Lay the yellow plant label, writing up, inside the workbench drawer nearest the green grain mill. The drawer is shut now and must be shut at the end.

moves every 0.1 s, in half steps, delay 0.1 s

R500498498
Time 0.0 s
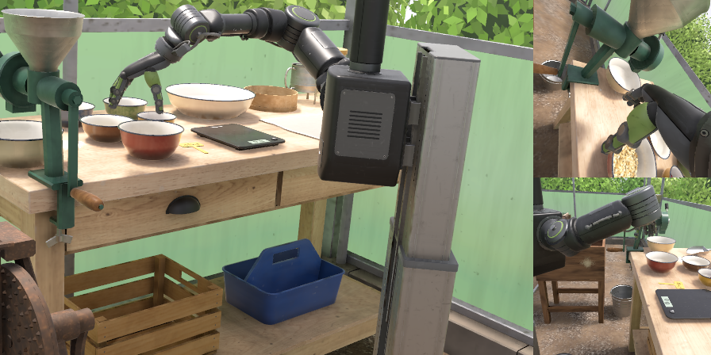C516 R434584674500600500400500505084t516498613i525600610m507602614r489602610l471598591e521540723

R500494498
R500482498e500484500
R502464499e500466500
R503448497e502452500
R503442497e500450500
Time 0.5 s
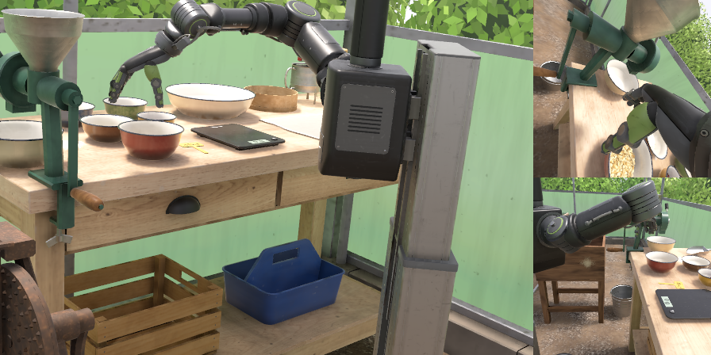C516 R434578674500600500400500505084t516498613i525600610m507602614r489602610l471598591e521534723

R500444498e500450500
R500448498e500450500
R500450498e500452500
R501450496e500452500
R502458499e500454500
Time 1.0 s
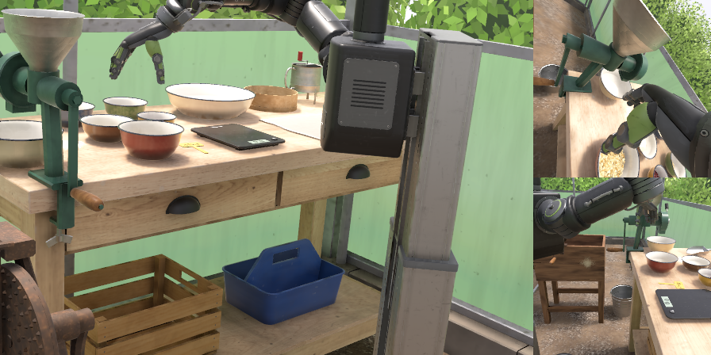C516 R434565674500600500400500505084t516498613i525600610m507602614r489602610l471598591e521522723

R502470499e500460502
hold
hold
R500500498
hold
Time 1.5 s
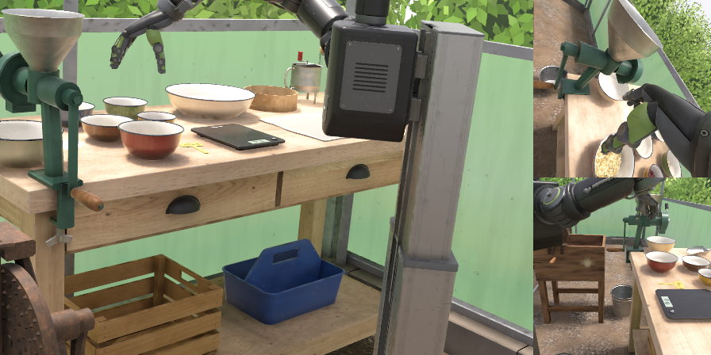C516 R434561674500600500400500505084t516498613i525600610m507602614r489602610l471598591e521517723

hold
Rt506501500i500498501m500498500r499504498l499502499
Rt521513499i500488503m500488501r497509496l496506496
Rt521526499i501488503m500482501r497507497l495505497
Rt521528500i503489503m501486502r497507496l495504497
Rt518525497i502483501m500482499r498507496l497504496
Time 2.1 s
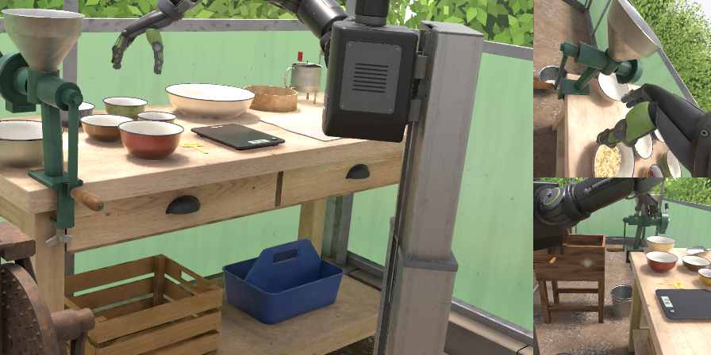C516 R434561674500600500400500505059t535514613i526590612m507589615r486609607l467602588e521517723

Rt513534489i501483501m500483498r499507496l498505496
Rt505542480i499483500m499483497
Rt500540477i498483498m499484495r500507496l498505496
Rt495532477i498487498m499484494r500507495l498504496
Rt494523480m499485493r499506495
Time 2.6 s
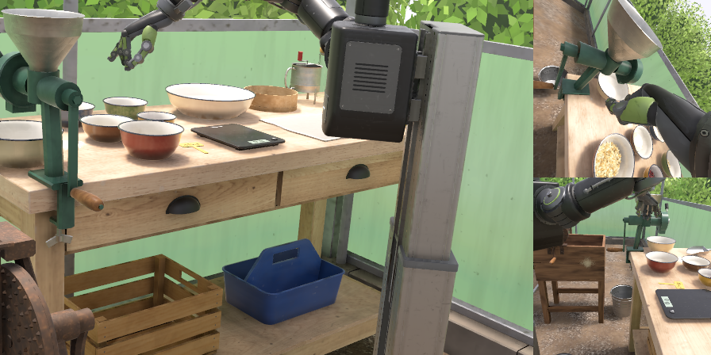C516 R434561674500600500400500505000t550566594i526563613m506564612r485616603l464607584e521517723

Rt496515486i499496498m500486491r499506495
Rt498508491i500498499m500487490r499506495l500502498
Rt501504495i500497499m500490492r500506495
Rt502502496i499494497m501494494r500506495
Rt502502496m499497496r500505496
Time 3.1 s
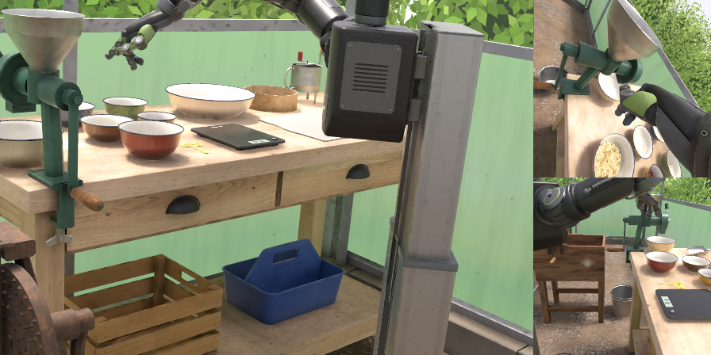C516 R434561674500600500400500505000t547585576i525556611m505544599r484622598l463610581e521517723

R503496497t502502496m500499498
Rt502502496i500496497r500501499
Rt502502496i500496497
R501498496i499496497
Ri499497497
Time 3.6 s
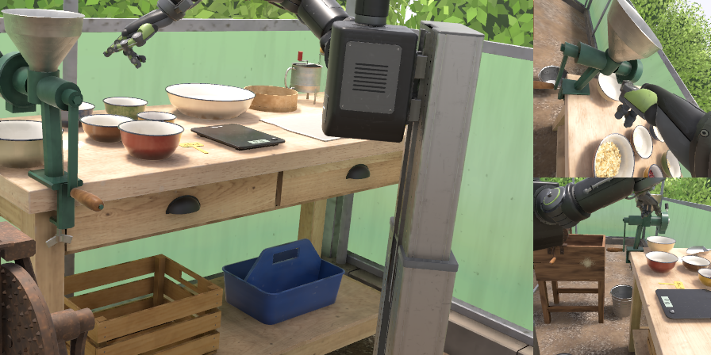C516 R434561674500600500400500505000t550588570i524547605m505542596r484625596l463610581e521517723

Ri499497497
R503502495496500499500i500497497
R504508491488500499500i500497497
R506520483474502496500i500498497
R508534475456502494500i500498497
